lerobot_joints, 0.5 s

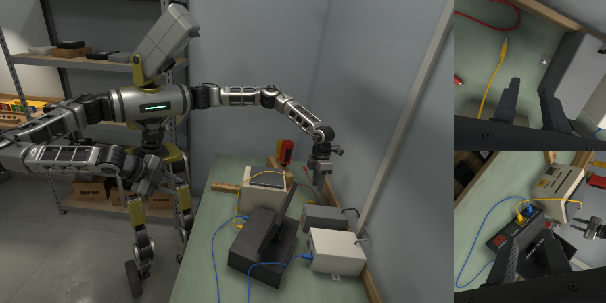R joints 81 52 -84 113 -67 47 -156, 411 -40 232, 3 78 -63, -45 57 68, 33. L joints 102 58 -124 59 -72 66 61, 527 504 136, 14 2 -99, 89 -44 12, 28. Torso joints 417. Base. Camera 1020 -239 697, -75 47 -47, 51 86 5
{"right_j1.pos": 81.0, "right_j2.pos": 51.6, "right_j3.pos": -84.3, "right_j4.pos": 113.0, "right_j5.pos": -67.0, "right_j6.pos": 47.1, "right_j7.pos": -156.4, "right_grip.pos": 30, "left_j1.pos": 102.3, "left_j2.pos": 57.8, "left_j3.pos": -123.7, "left_j4.pos": 59.0, "left_j5.pos": -72.4, "left_j6.pos": 65.8, "left_j7.pos": 60.7, "left_grip.pos": 25, "t1.pos": 417.3, "forward.pos": 0.0, "left.pos": 0.0, "turn_left.pos": 0.0}

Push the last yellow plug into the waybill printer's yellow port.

{"right_j1.pos": 80.1, "right_j2.pos": 53.3, "right_j3.pos": -82.5, "right_j4.pos": 112.6, "right_j5.pos": -63.1, "right_j6.pos": 48.8, "right_j7.pos": -159.1, "right_grip.pos": 30, "left_j1.pos": 90.7, "left_j2.pos": 57.6, "left_j3.pos": -123.4, "left_j4.pos": 50.8, "left_j5.pos": -70.4, "left_j6.pos": 59.2, "left_j7.pos": 55.2, "left_grip.pos": 28, "t1.pos": 417.4, "forward.pos": 0.1, "left.pos": -0.1, "turn_left.pos": 0.0}
